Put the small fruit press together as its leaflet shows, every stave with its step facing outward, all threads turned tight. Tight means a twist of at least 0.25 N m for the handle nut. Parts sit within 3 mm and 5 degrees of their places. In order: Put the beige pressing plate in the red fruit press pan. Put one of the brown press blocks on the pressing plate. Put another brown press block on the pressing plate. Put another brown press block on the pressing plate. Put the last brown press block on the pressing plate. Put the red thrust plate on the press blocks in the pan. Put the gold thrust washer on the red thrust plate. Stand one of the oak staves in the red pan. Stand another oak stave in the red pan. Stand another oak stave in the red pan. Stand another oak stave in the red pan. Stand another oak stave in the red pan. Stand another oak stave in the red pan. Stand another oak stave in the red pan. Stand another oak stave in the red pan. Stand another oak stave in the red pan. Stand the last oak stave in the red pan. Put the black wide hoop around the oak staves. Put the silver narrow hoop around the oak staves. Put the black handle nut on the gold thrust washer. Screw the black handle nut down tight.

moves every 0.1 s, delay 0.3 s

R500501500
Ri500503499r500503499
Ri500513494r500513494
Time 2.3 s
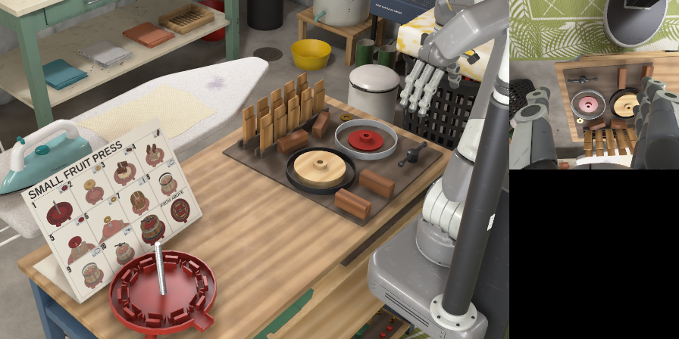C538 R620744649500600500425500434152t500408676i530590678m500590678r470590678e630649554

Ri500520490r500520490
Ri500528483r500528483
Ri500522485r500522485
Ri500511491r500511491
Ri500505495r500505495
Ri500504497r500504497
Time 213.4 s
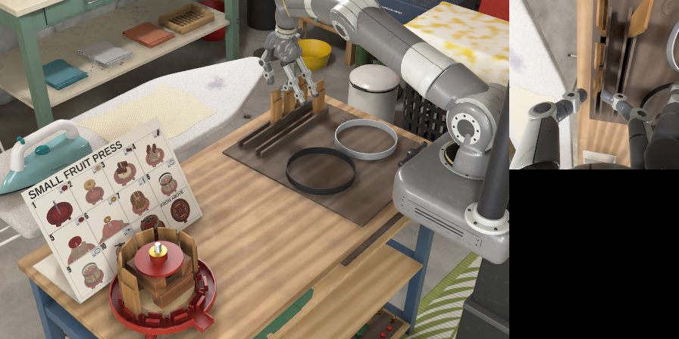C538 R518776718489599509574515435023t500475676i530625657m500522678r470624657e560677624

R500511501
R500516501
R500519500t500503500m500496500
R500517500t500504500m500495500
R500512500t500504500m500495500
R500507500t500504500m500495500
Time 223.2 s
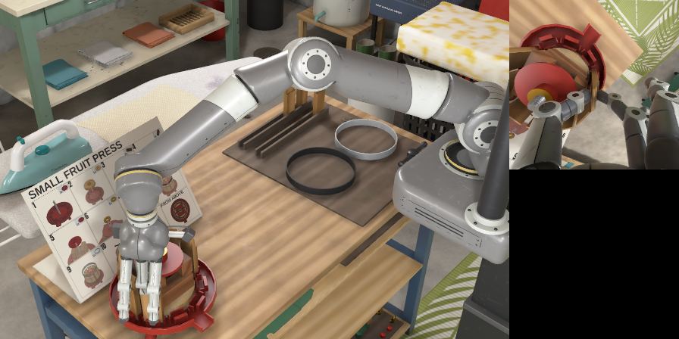C538 R443775508499600497488497401007t500483675i530596676m500513678r470601674e526666548

R501500500t500499501i500521487r500514491
R501495500i500520487r500512492
R500489501i500515489r500512490
R500479501i500510492m500501500r500513490
R501471502500502500500
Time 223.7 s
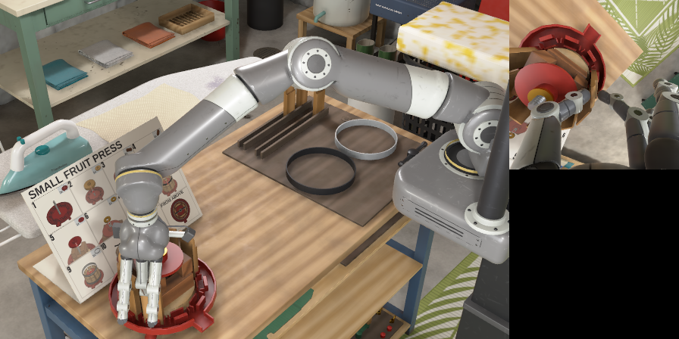C538 R443774508499600497488497401013t500481675i530611668m500517678r470611668e526666548

R505470508500506500500i500504497r500507494
R509474517501511499500t500496500m500504500
R514484530501520499500
R519495541501528499500t500496500
R523502549501533499500
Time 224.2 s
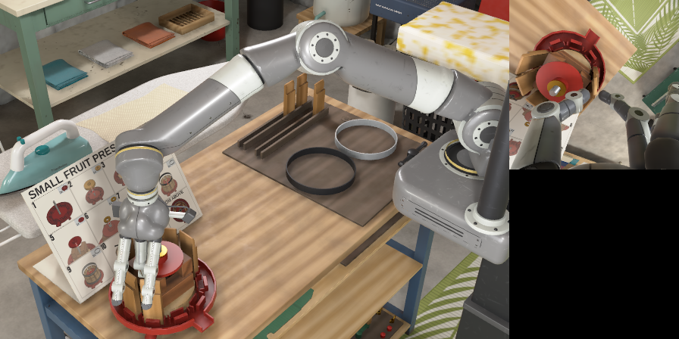C538 R444761511498600498482497402015t500480676i530624657m500518678r470624657e530658549

R525503553501535499500e518476526
R526504555501537499500e519478524
R526504555500537499500
R526504555500537498500
R526504555501537498500
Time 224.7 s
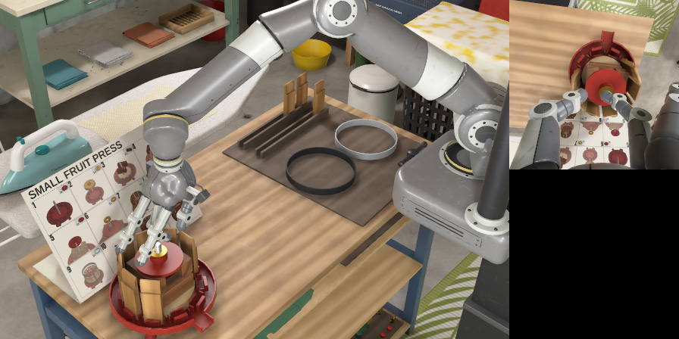C538 R456759536498600500430499428022t500476676i530625657m500522678r470625657e539644561

R526504555501537498500
R526504555500537498500
R526504555500537498500
R525504555500536498500
R525504555500536499500
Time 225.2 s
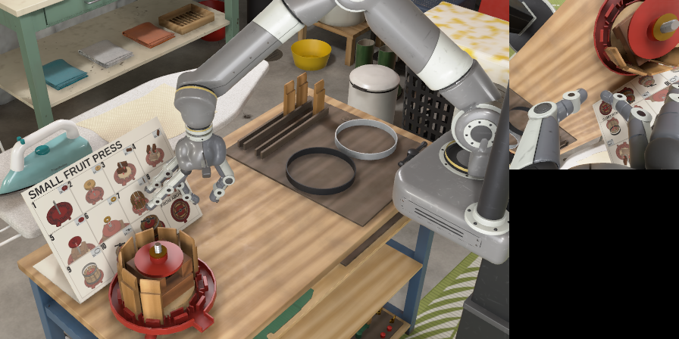C538 R471761566501600501400501493022t500476676i530625657m500522678r470625657e549634570

R526504555499537499500
R526504555499537499500
R526505555499537499500
R526505555499536499500
R526504555499536499500
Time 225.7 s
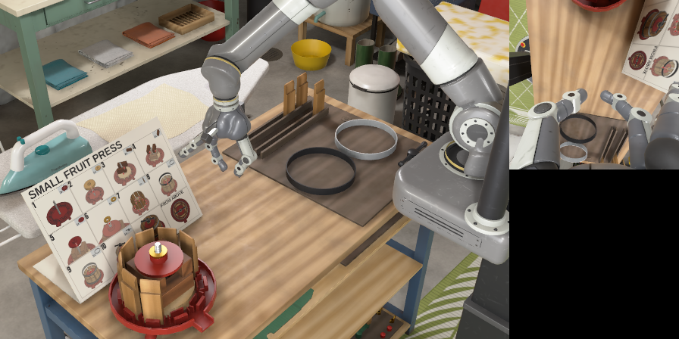C538 R485762594503600498416504555022t500476676i530625657m500522678r470625657e556630579

R526504555499537499500
R526504555499537500500
R526504555499536500500
R526504555499536500500
R526505555500537500500
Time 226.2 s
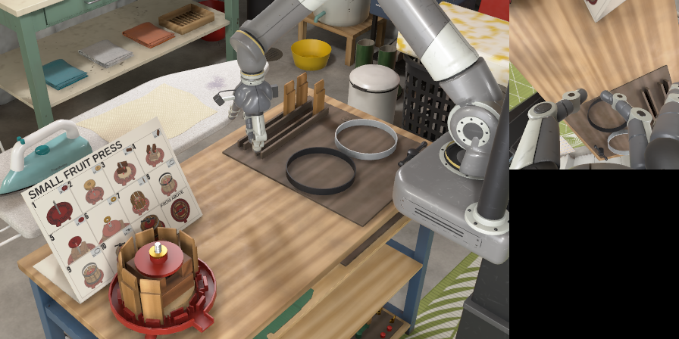C538 R501764627502600493481507598022t500476676i530625657m500522678r470625657e561631589

R526504555500537501500
R527504554499536501500
R527504555499537501500
R526505555500537501500
R526505554500537501500e507514522
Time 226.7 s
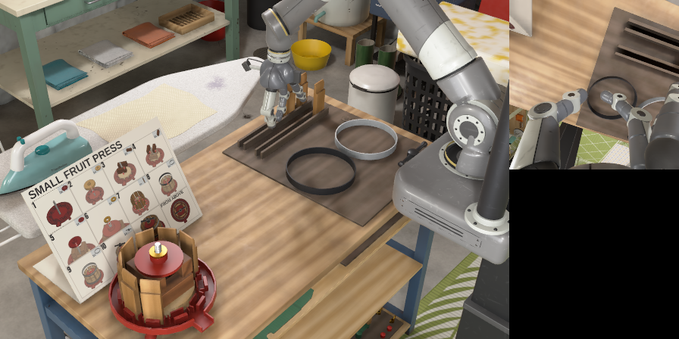C538 R516766657496600492550509586023t500476676i530625657m500522678r470625657e564635600

R526504554500536501500e508516523
R527504555501536501500
R527505555501537502500
R525504554501537502500
R526504554501537501500
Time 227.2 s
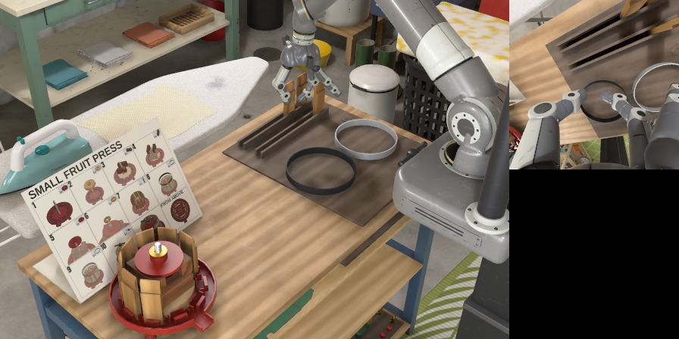C538 R531768688490599495594511531023t500476676i530625657m500522678r470625657e568645613

R526504553502536501500
R523504549502533501500
R520505543502530501500
R515508534502523501500
R511512523501515501500
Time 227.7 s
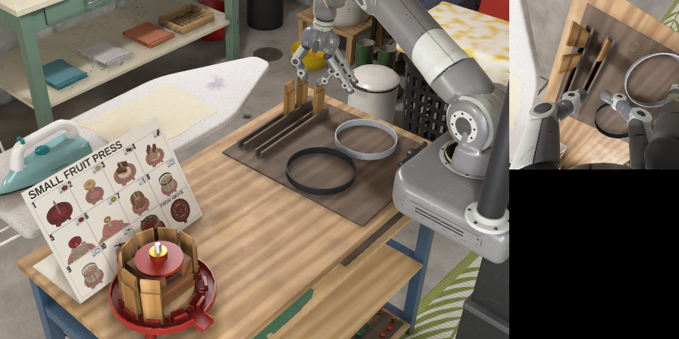C538 R546770718488599504592513462023t500476676i530625657m500522678r470625657e570660625

R506513512501508501500
R502511505
R500506501
R500503500501500500500
hold
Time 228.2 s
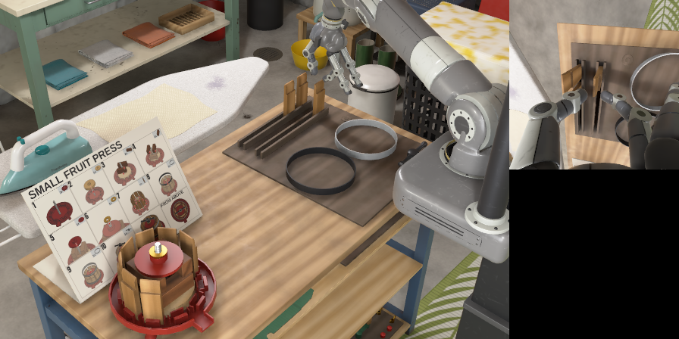C538 R553775731489599509575515435023t500476676i530625657m500522678r470625657e574674633

hold
R500505500
R500510501
R500515501
R500518500t500504500m500496500
R500516500t500505500m500495500
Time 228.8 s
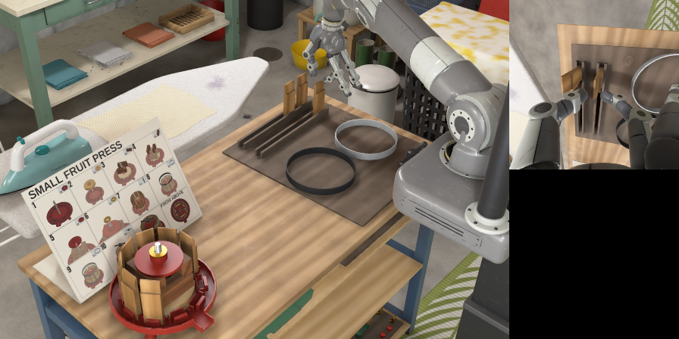C538 R553776732488599510575515435023t500476676i530625657m500522678r470625657e574675633

R500512500t500505500m500495500
R500506500t500505500m500495500
Rt500505500m500495500
Rt500505500m500495500
R500501500t500505500m500494500
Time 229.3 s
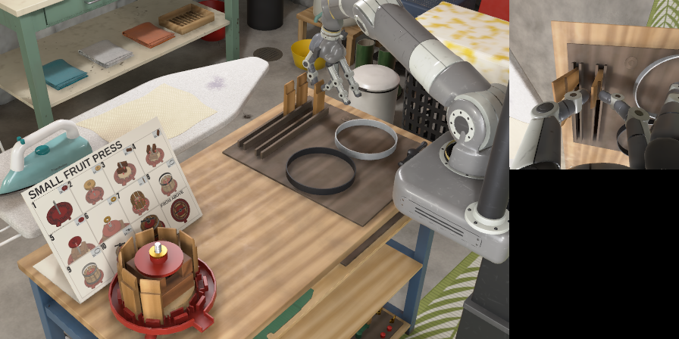C538 R553783732489599510575515435016t500479676i530625657m500518678r470625657e574680634

Rt500501499m500498499
Rt500505498i500498501m500491496r500498501
Rt500510495i500495505m500484492r500494505
Rt500513494i500493506m500480490r500493506
Ri500492506r500492506
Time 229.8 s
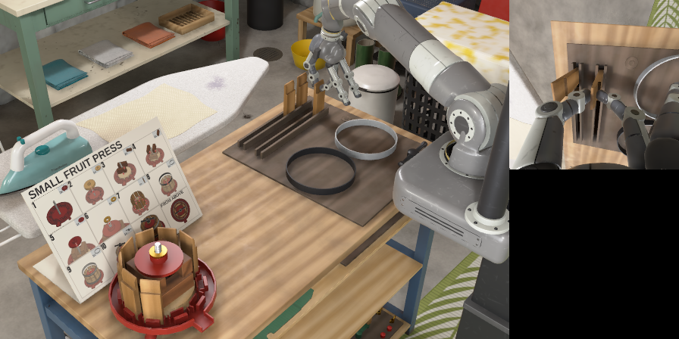C538 R552784732488599510575515435005t500484676i530625657m500513679r470625657e574680634

Ri500492506r500492506
R500500500t500512495i500492506r500492506
R500496500i500492505r500492505
R500489500i500492505r500492505
R500477499i500492505r500492505
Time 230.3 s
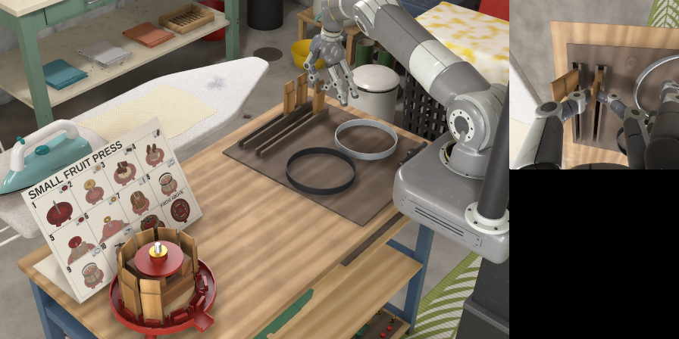C538 R553784732489599510575515435003t500485675i530616664m500512677r470616664e574680634

R499467497500499500500i500492505r500492505
R496459491500493500500
R493458482499486499500
R488464469499476499500
R483475457498467499500
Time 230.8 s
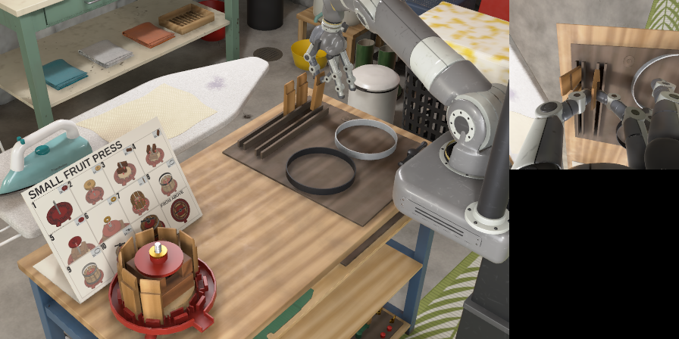C538 R552774732488599510575516436002t500486675i530603673m500512677r470603673e574673632

R478485448498461499500
R477492444498457498500
R476495442498455498500
R476496442498455498500
R476496442498455498500
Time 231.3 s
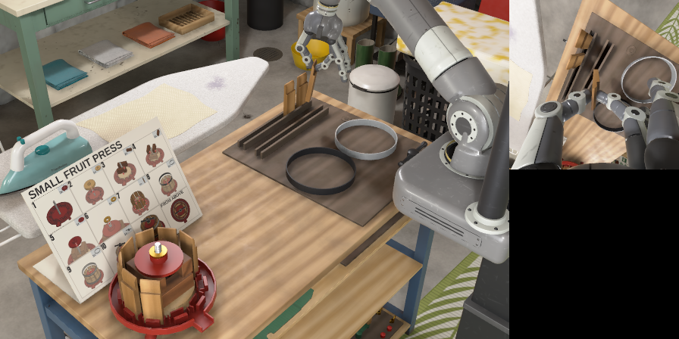C538 R545757713486599503597514480002t500486675i530600675m500512677r470599675e572652621

R476496441499455497500
R476495441499455497500
R475495441499455498500
R476495442499455498500
R476495442500456498500
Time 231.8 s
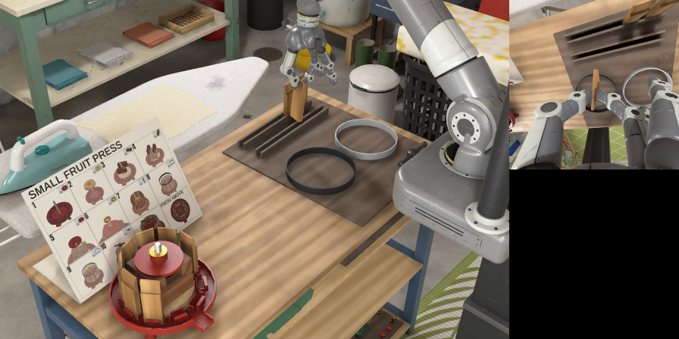C538 R531754681493599493579510560002t500486675i530600675m500512677r470599675e571637608

R476495442500456498500
R476495441500456498500
R476496442501456499500
R477495442501456499500
R477495442501457499500
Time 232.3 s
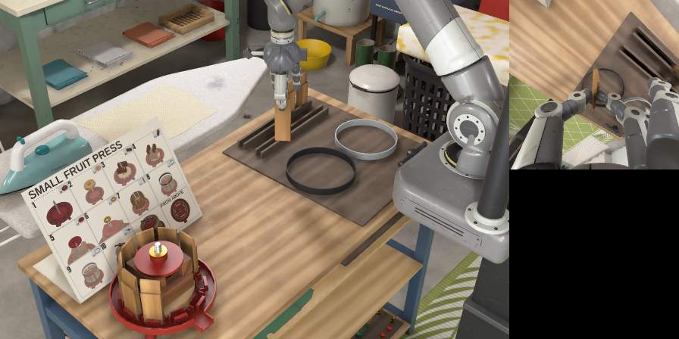C538 R518751649503600492506508600002t500486675i530600675m500512677r470599675e570627593

R477495442501457500500
R477495442501456500500
R478495442501456500500e501494484
R477495441500457500500
R477495442500457501500
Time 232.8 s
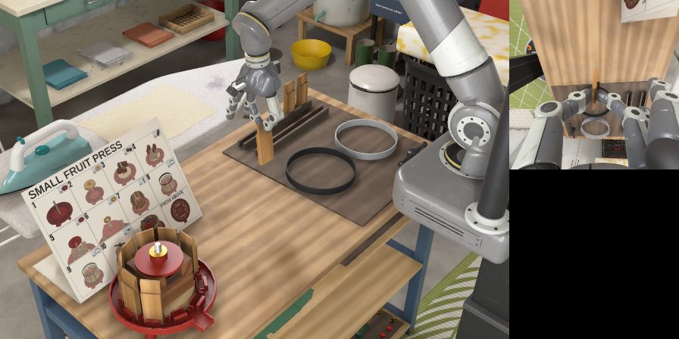C538 R504748617508600501429505570002t500486675i530600675m500512677r470599675e569620580

R477495442500456501500
R479495443501457501500
R478495443500457502500
R478495443499456502500
R478495443499456502500
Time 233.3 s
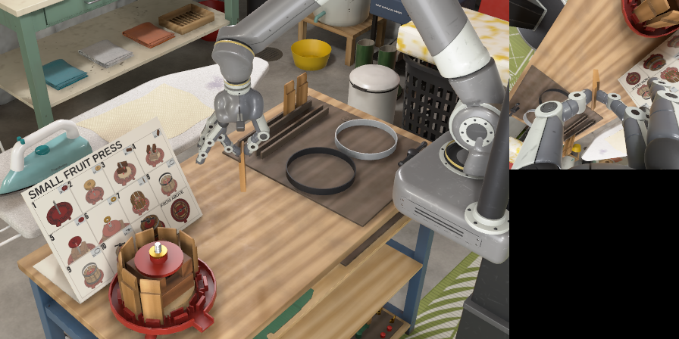C538 R491744585503600508400504491002t500486675i530600675m500512677r470599675e568618571

R477495443499456502500
R478495443499457502500
R478495443499457502500
R478498444499456501500
R477504445498457501500
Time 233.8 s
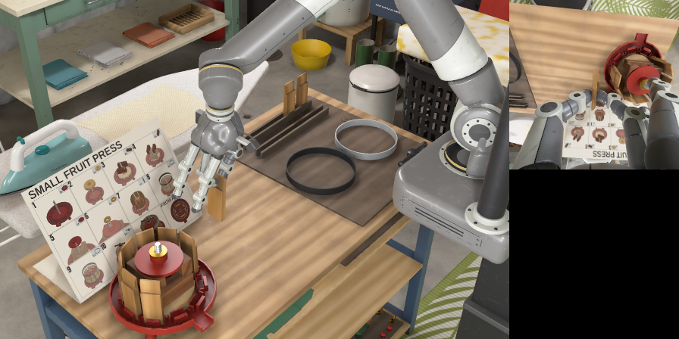C538 R479741556494600507434502424002t500486675i530600675m500512677r470599675e564620566

R478516449498460501500
R482527455498465501500
R487540466498474501500
R491549478498482501500
R495547488499490501500
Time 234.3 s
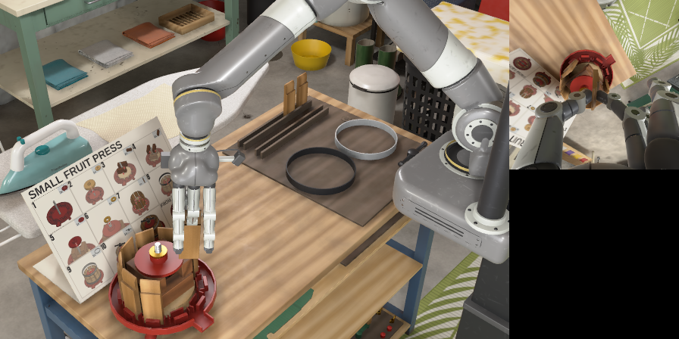C538 R466741525490600498512499401002t500486675i530600675m500512677r470599675e550630564

R498539496
R500527500499499501500
R501516502499500501500
R501507502
hold
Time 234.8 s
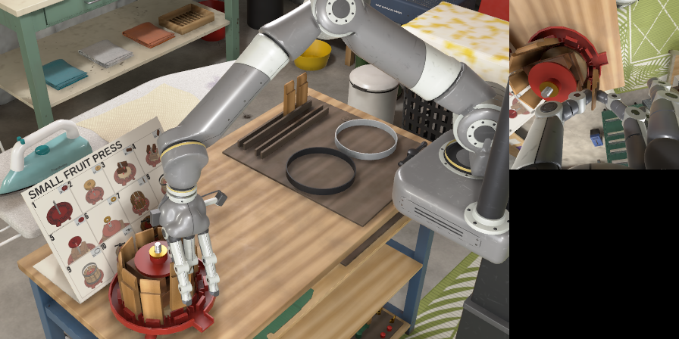C538 R460765510492599493548498413002t500486675i530600675m500512677r470599675e537646561

hold
hold
R500501501
hold
hold
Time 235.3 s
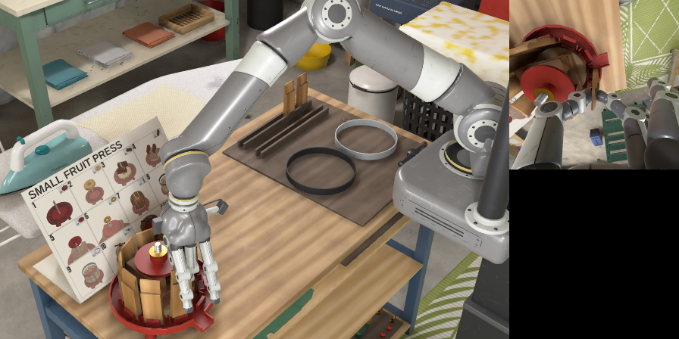C538 R460769511491599492549497413002t500486675i530599675m500512677r470599675e536648562

R498502502501500501500
R497502504502500501500
R496504505
R497505504501500501500
R498506503
R500505501
R502504500
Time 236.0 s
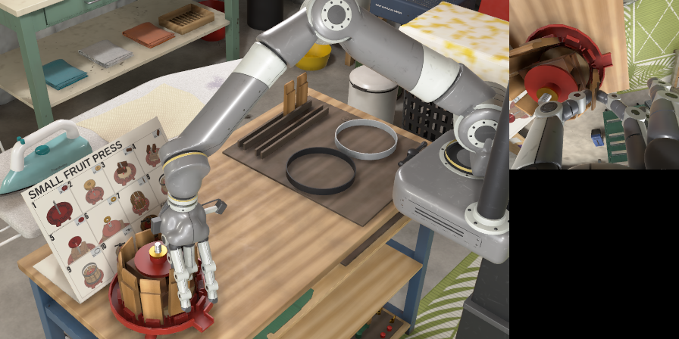C538 R459770512490599494549499413002t500486675i530599675m500512677r470599675e536648561

R503503501
R502502501501500499500
R501501501501500498500
R499502499501500498500
R497504499502500497500
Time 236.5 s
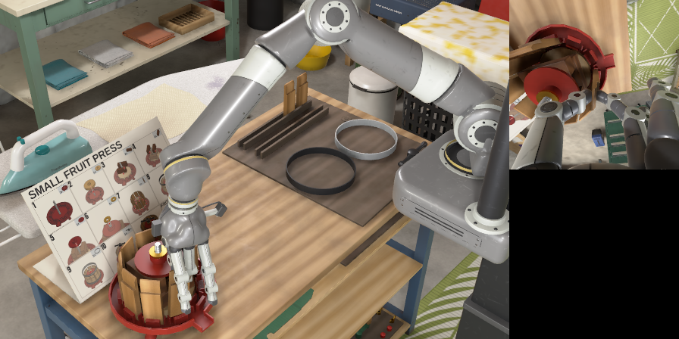C538 R459772513490599494548500413002t500486675i530599675m500512677r470599675e535649561

R495506498502500496500
R494508497502500496500
R494509497503500497500
R494508497503500497500
R497505497
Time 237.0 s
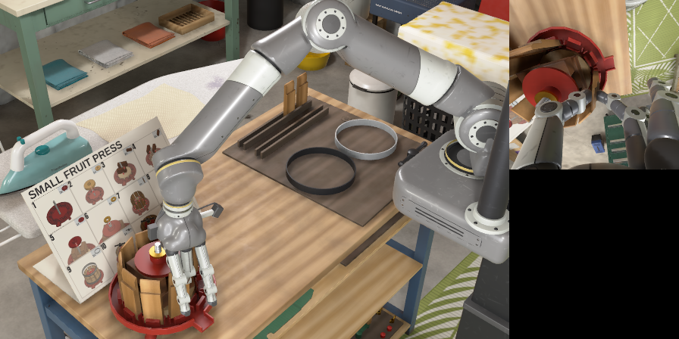C538 R458773513495600497548500413002t500486675i530599675m500512677r470599675e533652559

hold
hold
hold
hold
Rt500505498m500490496
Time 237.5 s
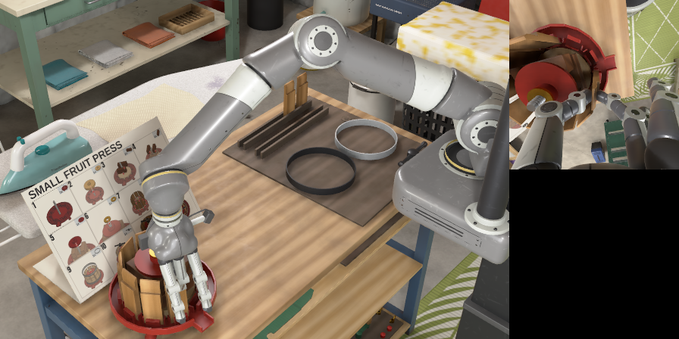C538 R456776511500600500549501413002t500486675i530599675m500512677r470599675e530658554

R500500501t500499500m500499500
Rt500498500m500501500
R500500500t500497500m500502500
Rt500497500m500503500
hold
